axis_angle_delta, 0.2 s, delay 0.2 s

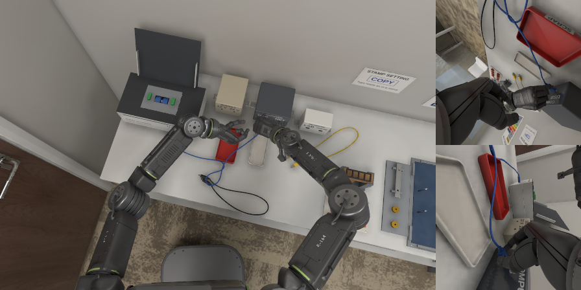R 655 -265 46, 63 -13 -77, 27 96 6, 5, tips 15 26 104, 14 50 106, 6 37 52, -8 36 47, -18 35 43. L 598 -186 171, 55 -81 -21, 78 41 47, 10, tips 13 -23 104, 13 -55 106, 5 -36 62, -8 -34 55, -18 -33 50. Base. Camera 218 -74 1159, 31 -2 -95, -4 -100 1

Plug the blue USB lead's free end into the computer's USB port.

right position: 0.2 -0.3 0.0; rotation: -0.67 0.13 0.73 4.2; gripper: 0.0; thumb: 0.0 2.0 -0.8; index: 0.3 -2.2 -1.0; middle: 0.0 0.0 0.0; ring: 0.0 0.0 0.0; little: 0.0 0.0 0.0
left position: 0.0 0.0 0.0; gripper: 1.0; thumb: 0.0 0.0 0.0; index: -0.1 0.1 0.0; middle: 0.0 0.0 0.0; ring: 0.0 0.0 -0.1; little: 0.0 0.0 -0.1
base: 0.0 0.0 0.0
